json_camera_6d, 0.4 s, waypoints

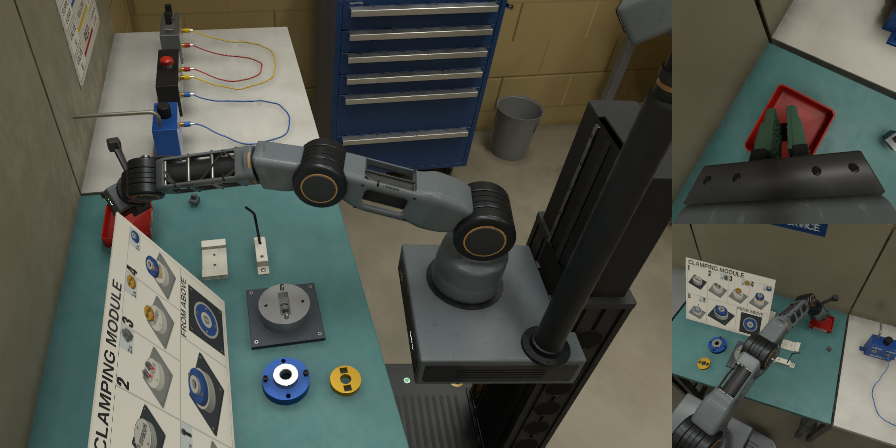R -465 -52 1234, -56 17 81, 67 -49 56, 11. Base. Camera 903, 4 -73 -68
{"arm": {"position": [-0.465, -0.052, 1.234], "rotation": [-0.493, -0.855, -0.159, 0.668, -0.489, 0.561], "gripper": 0.011}, "base": [0.000, 0.000, 0.000]}

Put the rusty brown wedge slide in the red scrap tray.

{"arm": {"position": [-0.466, -0.046, 1.240], "rotation": [-0.498, -0.852, -0.162, 0.661, -0.494, 0.565], "gripper": 0.000}, "base": [0.000, 0.000, 0.000]}
